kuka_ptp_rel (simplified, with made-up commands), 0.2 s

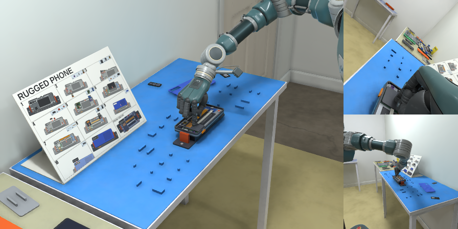R joints 68 70 -97 106 118 -23 -54, 482 -175 55, 12 20 -97, 49 84 24, 0, tips 21 43 80, 18 44 123, 7 43 74, -10 40 66, -22 39 60. Torso joints 704. Base. Camera 456 1052 799, 7 -86 -50, -100 -6 -3

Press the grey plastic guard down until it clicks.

SET_index({index_x -0.5, index_y 0.5, index_z 1.0})
